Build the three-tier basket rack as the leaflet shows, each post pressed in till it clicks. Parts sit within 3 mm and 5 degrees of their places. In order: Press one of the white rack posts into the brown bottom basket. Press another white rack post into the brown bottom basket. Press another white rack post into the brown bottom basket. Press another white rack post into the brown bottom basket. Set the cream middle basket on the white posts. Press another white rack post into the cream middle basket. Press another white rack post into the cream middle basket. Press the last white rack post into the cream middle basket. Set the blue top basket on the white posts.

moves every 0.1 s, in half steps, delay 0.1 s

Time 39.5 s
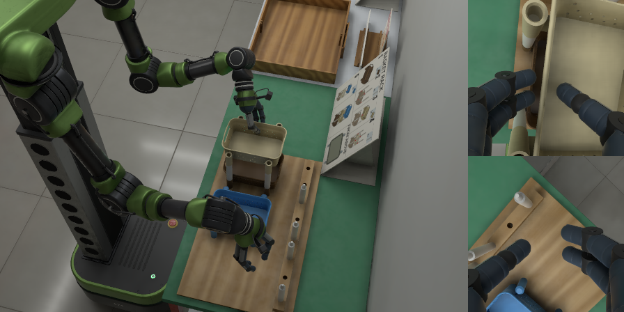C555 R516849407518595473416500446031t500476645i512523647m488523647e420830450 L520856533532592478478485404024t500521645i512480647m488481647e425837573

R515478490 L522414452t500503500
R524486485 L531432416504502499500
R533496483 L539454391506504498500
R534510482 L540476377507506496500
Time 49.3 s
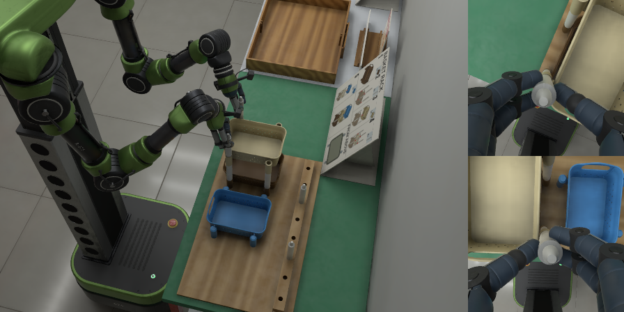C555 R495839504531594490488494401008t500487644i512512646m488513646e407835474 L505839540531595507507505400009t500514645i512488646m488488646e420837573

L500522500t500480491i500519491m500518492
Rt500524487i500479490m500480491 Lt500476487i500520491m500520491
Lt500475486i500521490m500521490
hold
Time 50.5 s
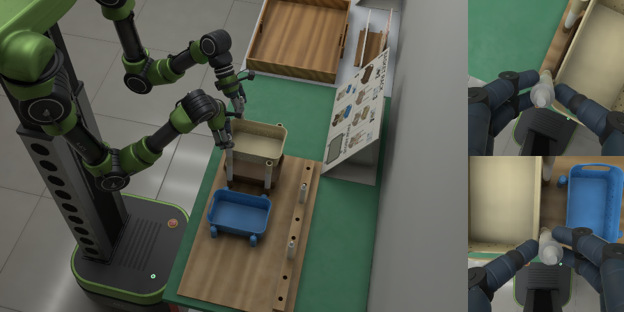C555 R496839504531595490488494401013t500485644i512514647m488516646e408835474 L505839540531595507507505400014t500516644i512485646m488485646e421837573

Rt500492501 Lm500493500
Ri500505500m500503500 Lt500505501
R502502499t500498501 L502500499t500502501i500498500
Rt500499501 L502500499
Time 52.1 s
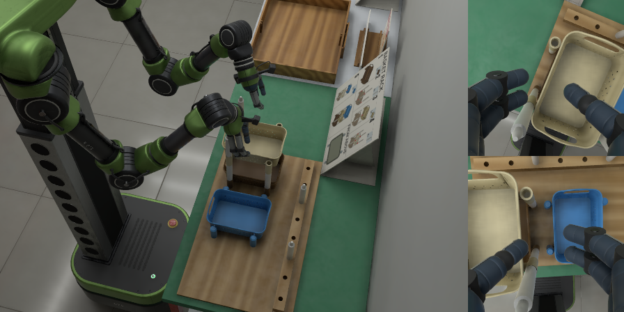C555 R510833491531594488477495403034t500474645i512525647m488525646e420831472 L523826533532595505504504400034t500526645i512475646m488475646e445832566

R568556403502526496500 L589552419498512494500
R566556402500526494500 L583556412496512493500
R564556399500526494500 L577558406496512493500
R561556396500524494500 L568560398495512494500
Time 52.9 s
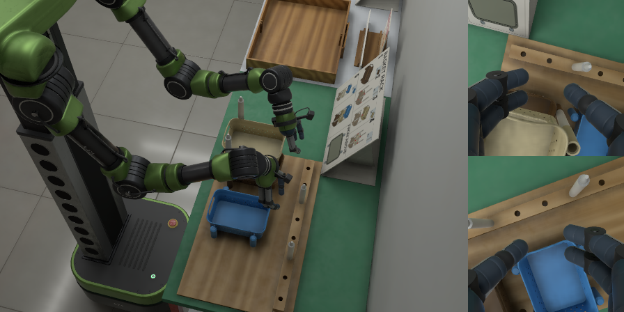C555 R533852456529594481450498413034t500474645i512525647m488525646e427828462 L551845502536593498490501400034t500526645i512475646m488475646e459824554

R542546401499518496500 L518574406
R533540415499514496500 L507574431497504497500
R524534435500510497500 L502566456
R512522461 L499544480
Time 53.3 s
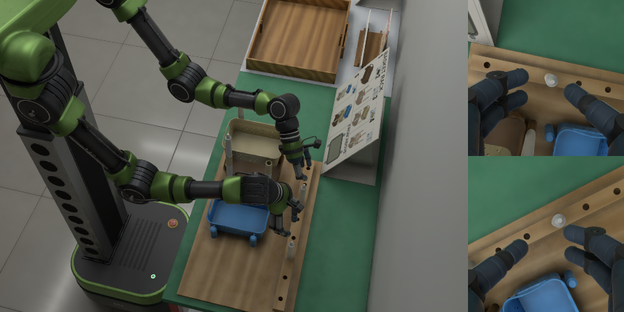C555 R541860438528593479441500420034t500474645i512525647m488525646e432825457 L555857485537593495487500401034t500526645i512475646m488475646e462820548

hold
hold
hold
hold
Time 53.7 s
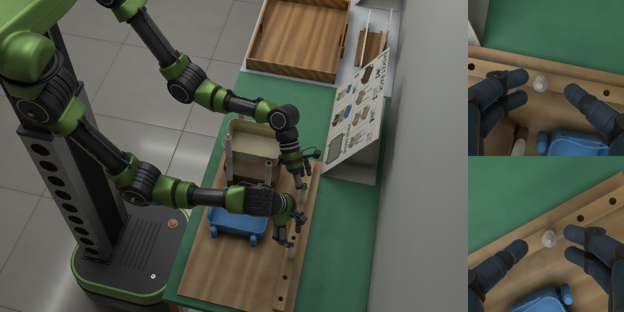C555 R543863433529593478439500421034t500474645i512525647m488525646e433824455 L555863482537593495486500401034t500526645i512475646m488475646e462820547

R498498501
hold
hold
R498496504 L497498503
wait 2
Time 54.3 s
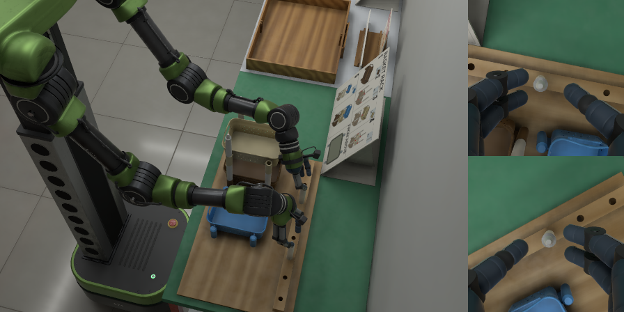C555 R543863433529593478439500421034t500474645i512525647m488525646e433824455 L555863482537593494486500401034t500526645i512475646m488475646e462820547

R498498501
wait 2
R498522501 L498522501
R498546501 L500546503
R498570501 L500570503502498499500
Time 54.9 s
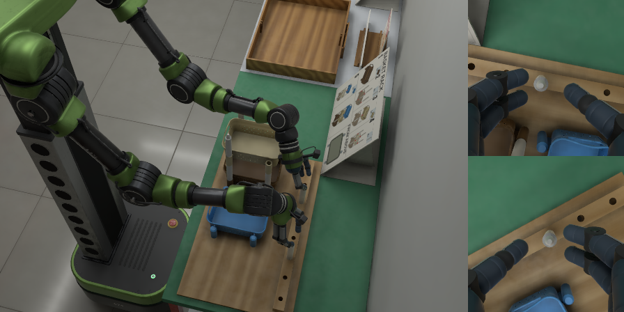C555 R543863433529593478439500421034t500474645i512525647m488525646e433824455 L555864482537593494486500401034t500526645i512475646m488475646e462820547

R498578501t500504500i500496500m500497500 L500576503t500496500i500504500m500504500
R498572501t500505500i500495500m500496500 L498568501t500495500i500505500
R497558503t500505500i500495500 L496556501t500495500m500504500
R497534503t500505500i500495500m500496500 L496534501t500495500i500505500m500504500
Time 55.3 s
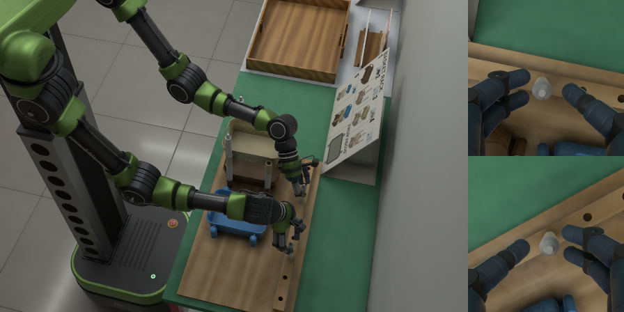C555 R543876433528593478439500421029t500477645i512522647m488523646e433824455 L555876483538593496487501401029t500523645i512478646m488478646e462820547

Rt500505500i500495500m500496500 Lt500495500i500505500m500504500
Rt500505500i500495500m500496500 Lt500495500i500505500m500504500
Rt500505500i500495500m500496500 Lt500495500i500505500m500504500
Rt500505500i500495500m500496500 Lt500495500i500505500m500504500
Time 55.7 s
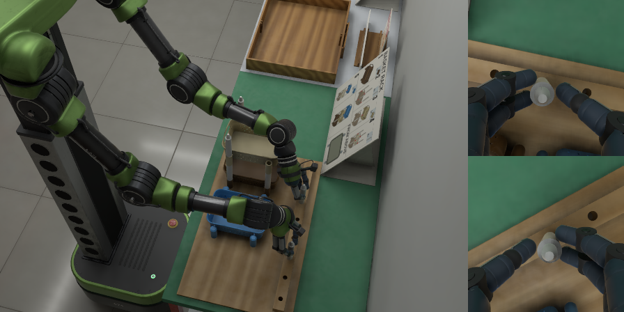C555 R543881434529593478439500421018t500483645i512517647m488519646e433824455 L555880482538592495487500401018t500517645i512483646m488482646e462820547

Rt500505500i500495500m500496501 Lt500495500i500505500m500504500
Rt500500499i500499500m500496501 Lt500499500i500501500m500500501
Rt500506498i500495498m500497499 Lt500490495i500508497m500508497
Rt500516492i500487494m500489495 Lt500480489i500516493m500516493
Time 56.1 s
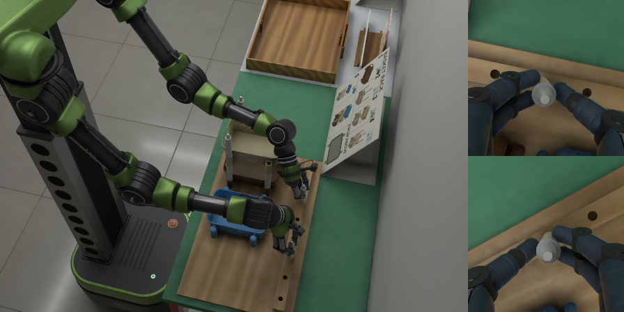C555 R543881434529593478439500421013t500485646i512514648m488516647e433824455 L555880483538592495487500401012t500514646i512486647m488484647e462820547

R498492501t500521490i500484493m500486493 L498492501t500473484i500522489m500522489
R498464501i500484493 L498466501t500475486
R498434507i500484493m500486494 L498434504m500522490
R491412536 L497404524500498500500
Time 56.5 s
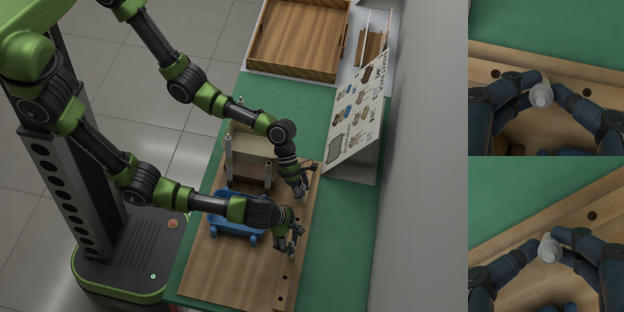C555 R543879434529593478439500421009t500488644i512513647m488515646e433824455 L555879483538593496487501401008t500511644i512488646m488485646e462820547

R483406570 L496388548501494502500
R476408599t500519491i500483493m500485494 L493384572503490503500
R472412613498496501500t500522489i500481491m500483492 L492384583503488503500
R470416617500488503500t500524487i500479490m500481491 L488388588503486503500
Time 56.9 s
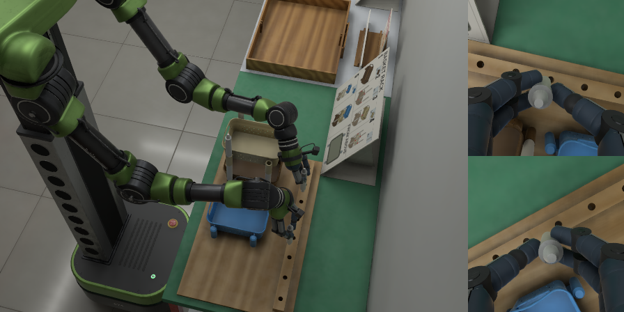C555 R541864442529593478439500421009t500488644i512513646m488515646e430826459 L555862488538593497489501401008t500511644i512488646m488485646e460822550

R470418617498480504500t500525486i500477489m500480490 L485392591504486505500
R469418615500472506500m500480491 L478398592504486505500
R468418614498468507500t500524487 L474400596504484505500
R468418614498466507500 L463406599504484505500t500477488
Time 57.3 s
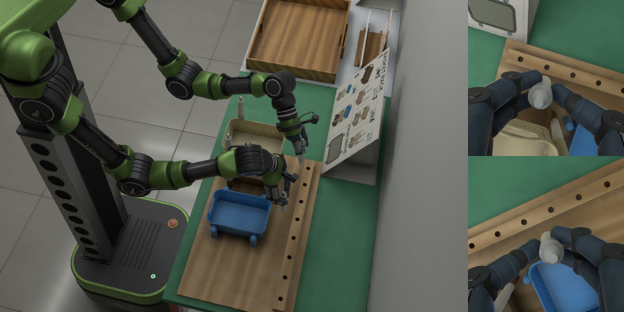C555 R537850462529593480447499415008t500489644i512513646m488514646e429827465 L553844504536593501497502400008t500511644i512488646m488485646e460823554

R465420613498466507500 L456414603505484503500
R465422611498468507500 L445432602505486503500
R466428605500472506500 L438454597505488503500
R471444590498478504500 L440486575
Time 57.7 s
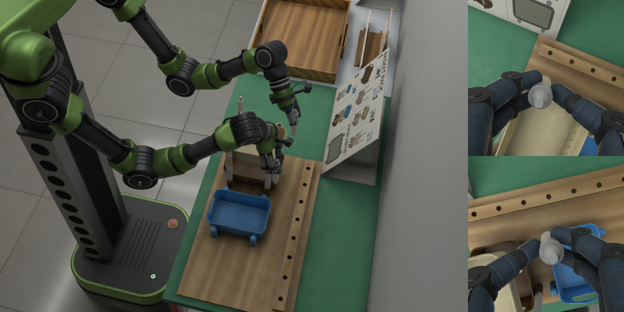C555 R531837482530594484464496407008t500489644i512513646m488514646e433825470 L546829520534594506506504400008t500511644i512488646m488485646e459825559

R477460569500484503500 L449510554503494503500
R485480541 L468518527
L483512511
hold
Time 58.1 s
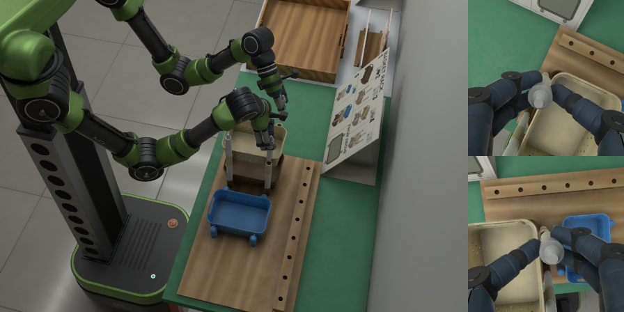C555 R527829495529595487475494403008t500489644i512513646m488514646e435823475 L538828531533594508510505401008t500511644i512488646m488485646e453829563

hold
hold
hold
hold
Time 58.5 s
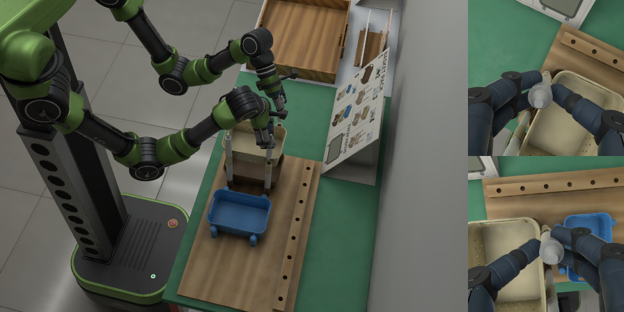C555 R527829496529595487475495403008t500489644i512513646m488514646e436823475 L537829532532594508510506401008t500511644i512488646m488485646e452829564

hold
R496498498 L496498498
R496498498m500479490 L496498498t500478488i500521490m500523489
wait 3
R499518498499500498500 L498516501
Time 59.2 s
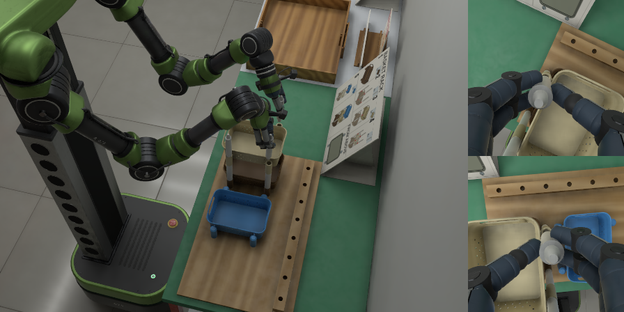C555 R527829495529595487475495403008t500489644i512513646m488514646e435823475 L537829531532594509510506401008t500511644i512488646m488485646e452829564

R499536498 L500534500
R499550498500500497500 L500548500
R499548498 L499546498
R497532500 L499532498
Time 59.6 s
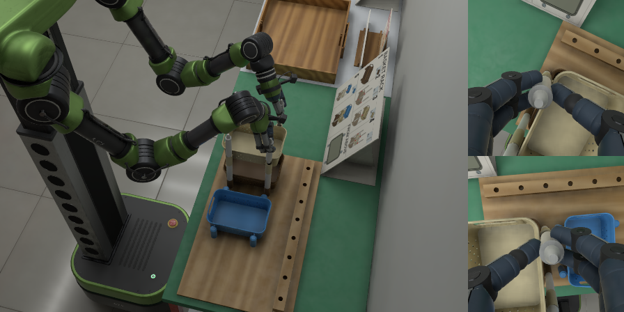C555 R527835495530595487475494403008t500489644i512513646m488514646e433825475 L537835532532594509510506401008t500511644i512488646m488485646e450830564

R497516500t500523488
L497504500
hold
hold
R497506500 L497506500
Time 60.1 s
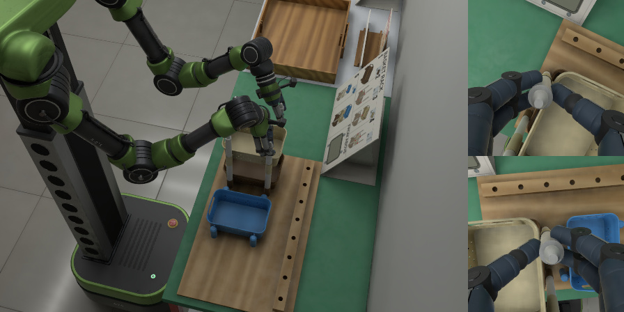C555 R527838495530594487475495403008t500488644i512513646m488514646e431826475 L537838531532594509510506401008t500511644i512488646m488485646e448831565

R497516500 L497514500
R497522500 L497520500
R497522500 L497522500t500478490
R499522498
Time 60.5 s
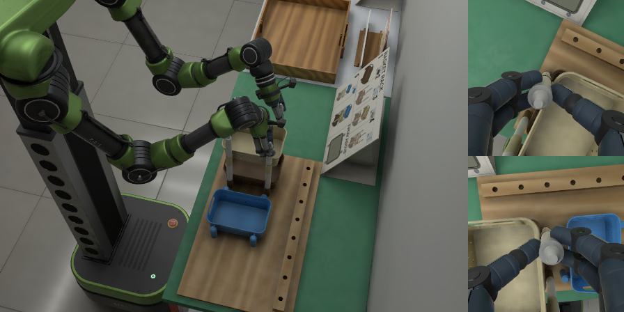C555 R527839496531594487475495403008t500489644i512513646m488514646e430826474 L537839531533594508510505401007t500511643i512488646m488485646e447831565

R500522497
Rt500525486i500478490m500480491 Lt500476487i500520491m500521491
hold
hold
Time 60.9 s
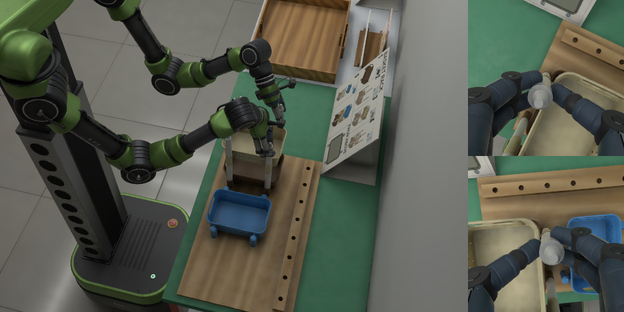C555 R527839495532594487475495403008t500489644i512513646m488515646e430826474 L537839531534594508510505401007t500511643i512488646m488485646e447831565

R499508498t500519491i500483493m500485494 L498508501t500482491i500515494m500516494
R499498498t500507497i500494498m500495498 L498498501t500494497i500505498m500506498
R499496498t500499500i500501500m500501500 L498496501t500501500i500499500m500499500
Rt500498500i500502500m500502500 Lt500502500i500498500m500498500
Rt500497500i500503500m500503500 Lt500503500i500497500m500497500
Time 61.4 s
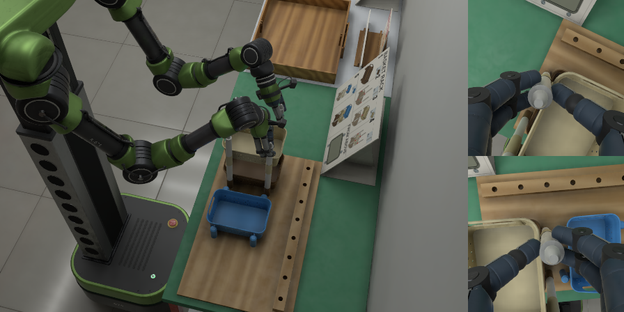C555 R528839495530594487475495403011t500487644i512514647m488516646e431826475 L538839531533594509510506401011t500513644i512486646m488484646e447831565

Rt500497500i500504500m500504500 Lt500503500i500496500m500496500
R494496500t500492501i500508500m500507501 Lt500508501i500491500m500493500
Rt500492501i500506500 Lt500508501i500493500m500495500
Rm500502501 Lm500498500
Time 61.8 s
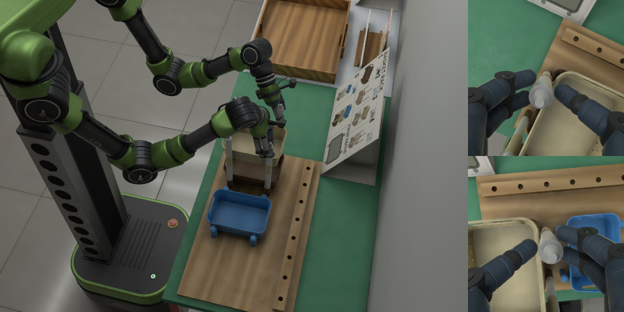C555 R527839495530594487475495403022t500481644i512520647m488521646e431826474 L537839531532594509510506401022t500518644i512481646m488478646e447831565

R499490498i500501500 L499494498t500503501
R497466500m500499500 L499480498t500502501
R489444499 L497464500
R462442495 L497446500
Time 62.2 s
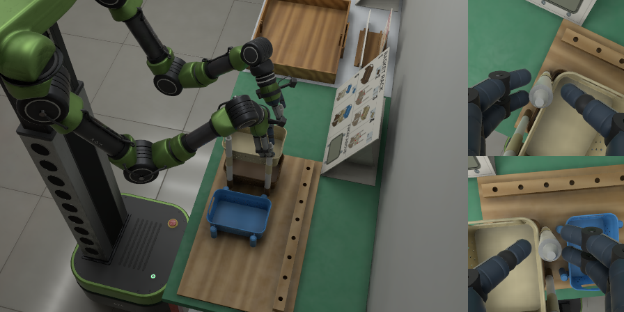C555 R527836495530594487475495403028t500477645i512522647m488522647e431826475 L537837531532594509510506401029t500523645i512478646m488477646e448831565

R433466486 L498436504500498500500
R414510470502500499500 L506434519498496501500
R411550457504500499500 L510442536498490501500
R419578445509500498500 L512460555498486501500
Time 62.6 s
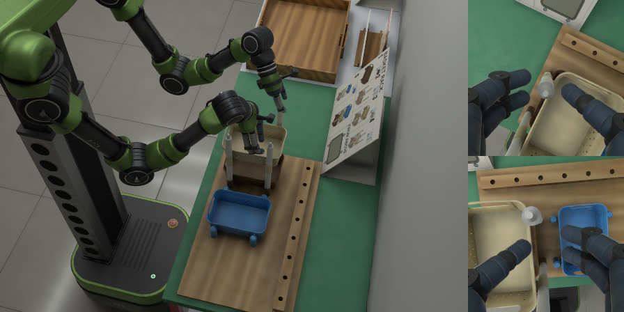C555 R517832493531594488475496403028t500477645i512522647m488522647e428828474 L538827533532594508511505401029t500524646i512478646m488477646e453829564

R429588437510500497500 L513478568498480501500
R439592431510500497500 L511492578496476501500
R448594426512500495500 L509500582496474501500
R457594421513500497500 L506510581496474501500
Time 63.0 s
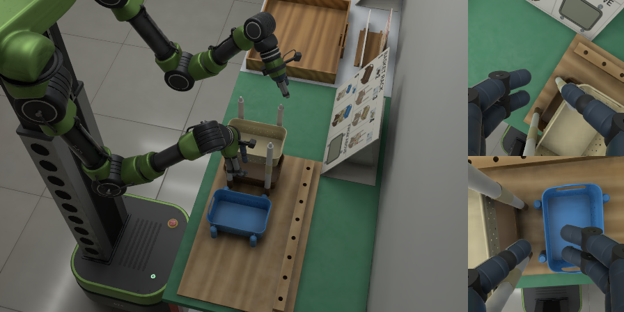C555 R505847482533594493475502403028t500477645i512522647m488522647e409835469 L541823545530595510523503403029t500524646i512478646m488477646e456827567

R464594418513500497500 L503516578496474501500
R470592415513500497500 L501524572497474500500
R478590412512500495500 L499528567497476500500
R483586415509500495500 L500532555498480501500
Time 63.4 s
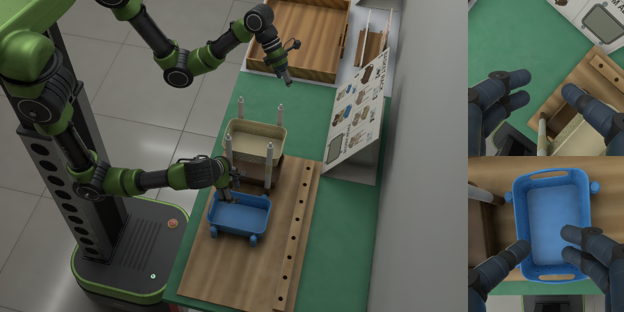C555 R500863468535594501476510404028t500477645i512522647m488522647e396837466 L541826558528595512537501407029t500524646i512478646m488477646e454829572

R491578421507500496500 L498534544498484501500
R494566434 L499536530498488501500
R498550452 L499530517
R498528473502502499500 L498520507
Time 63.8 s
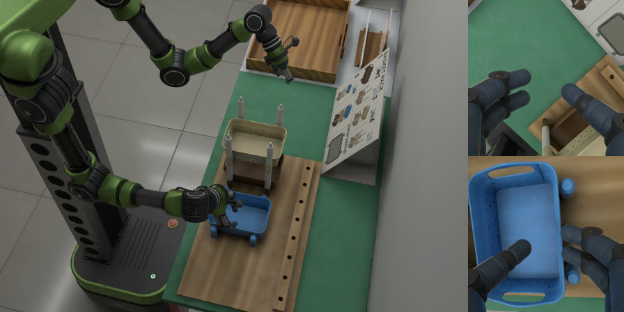C555 R498876455537593506476515404028t500477645i512522647m488522647e393837466 L542832565526596513546500411029t500524646i512478646m488477646e450830574

R498512488 L497508503502498499500
hold
hold
hold
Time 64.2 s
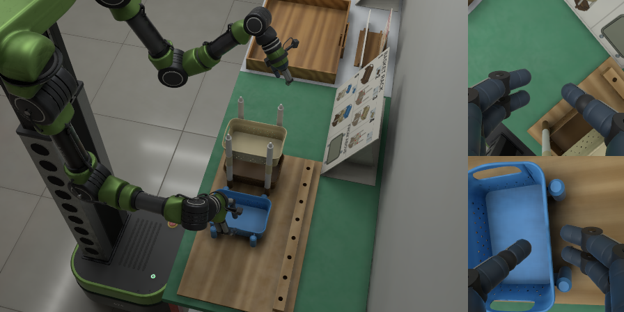C555 R498879453537593506476516404028t500477645i512522647m488522647e393837465 L542834566526595514547500412029t500524646i512478646m488477646e449831574

R501518504498498501500
R501538507
R501558510
R501562510t500503501i500496500m500496500
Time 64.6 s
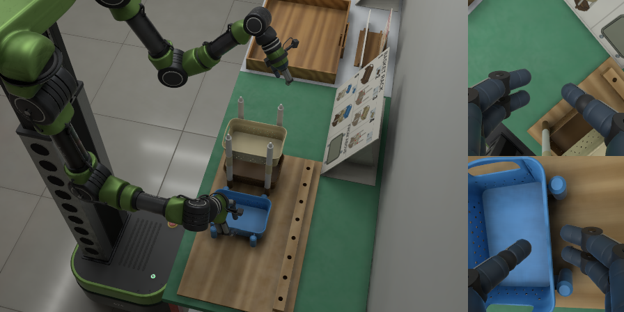C555 R499882454536593506476515404028t500477645i512522647m488522647e394837465 L542834566526595514547500412029t500524646i512478646m488477646e449831574

R501558510t500504501i500495500m500495500
R499548508t500504500i500495500m500495500
R500530506t500505500i500495500m500495500
Rt500506500i500495500m500495500
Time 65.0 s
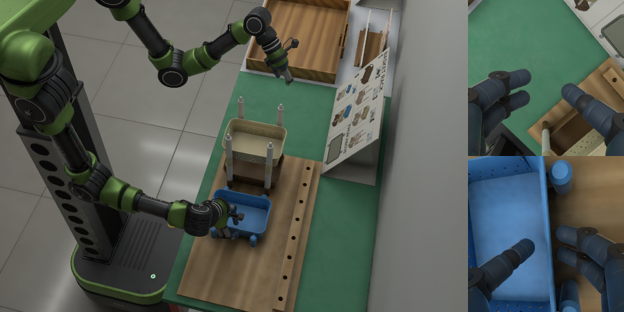C555 R499892455536593506476515404020t500481646i512518647m488518647e394837465 L542834566526595514547500412029t500524646i512478646m488477646e449831574

Ri500495500m500495500
Rt500505500i500495500m500495500
Rt500506500i500495500m500495500
Ri500495500m500495500
